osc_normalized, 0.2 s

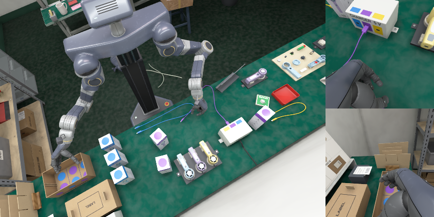R 427 -518 247, 71 -2 -71, -3 -100 0, 93, tips 15 -7 124, 21 101 125, 3 100 125, -13 101 122, -27 98 106. L 389 246 77, 2 -51 -86, -51 -75 42, 11, tips 15 -28 125, 15 -65 125, 7 -44 74, -10 -40 66, -21 -39 60. Base. Camera 766 -14 1111, -44 7 -90, 39 91 -12

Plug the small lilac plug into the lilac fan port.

[0.000, 0.000, 0.000, 0.000, 0.000, 0.000, -0.94, 0.000, 0.000, 0.000, 0.000, 0.000, 0.000, 0.000, 0.000, 0.000, 0.000, 0.000, 0.000, 0.000, 0.000, 0.000, -0.055, -0.097, -0.016, 0.132, -0.104, -0.175, 0.75, 0.000, 0.000, 0.000, 0.000, 0.000, 0.000, 0.000, 0.000, 0.000, 0.000, 0.000, 0.000, 0.000, 0.000, 0.000, 0.000, 0.000, 0.000]
